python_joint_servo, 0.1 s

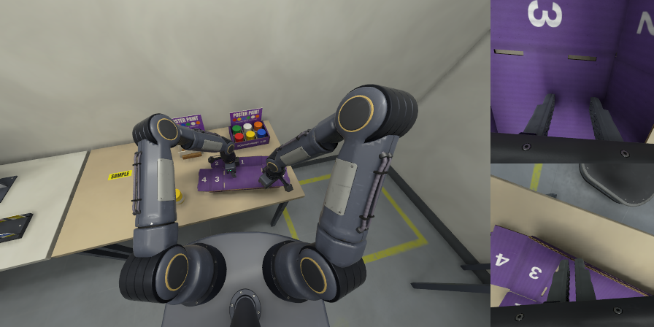R joints -16 40 -5 120 -40 24 12, 396 -120 100, 8 3 -100, -60 80 -2, 7. L joints -3 67 11 83 -38 38 -49, 525 48 16, 1 -13 -99, 100 4 0, 43. Torso joints 583. Base. Head -1 55. Camera 43 -2 786, 57 -1 -82, -2 -100 0
right.servo_j([-0.283, 0.707, -0.094, 2.093, -0.703, 0.419, 0.208])
right.gripper.move(0.007)
left.servo_j([-0.050, 1.173, 0.195, 1.440, -0.667, 0.670, -0.847])
left.gripper.move(0.043)
torso.move(0.583)
base.move(0.000, 0.000, 0.000)
head.move(-0.025, 0.962)

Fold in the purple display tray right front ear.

right.servo_j([-0.281, 0.688, -0.157, 2.108, -0.613, 0.425, 0.357])
right.gripper.move(0.000)
left.servo_j([-0.042, 1.197, 0.191, 1.435, -0.673, 0.654, -0.856])
left.gripper.move(0.044)
torso.move(0.582)
